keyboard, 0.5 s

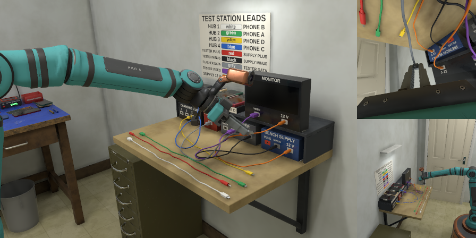R 174 394 995, 75 65 -13, 17 1 99, 13. Camera 535, -2 33 94, 100 7 0

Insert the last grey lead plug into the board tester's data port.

> a35 r21 w92 q20 x13
